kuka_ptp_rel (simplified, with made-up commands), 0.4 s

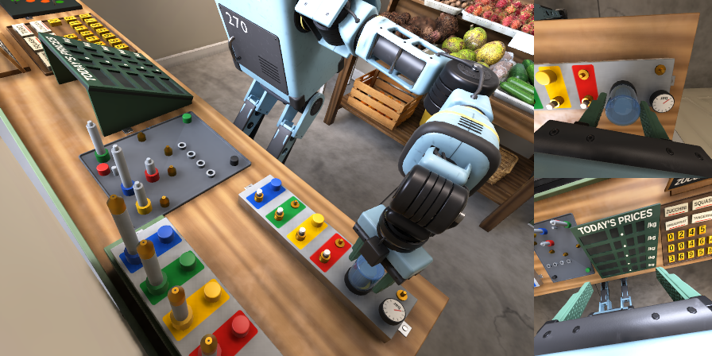R joints 139 38 -77 97 115 -115 67, 438 -193 374, 0 0 -100, 0 -100 0, 110. L joints 63 88 -41 78 89 -87 155, 394 666 84, 1 0 -100, 26 96 0, 56. Torso joints 431. Base. Camera 739 676 575, -53 -43 -73, -72 68 12

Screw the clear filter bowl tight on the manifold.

L: PTP_REL {A1 -0.01, A2 0.04, A3 -0.01, A4 0.03, A5 0.07, A6 0.04, A7 0.30}
L: GRIP(46.4)
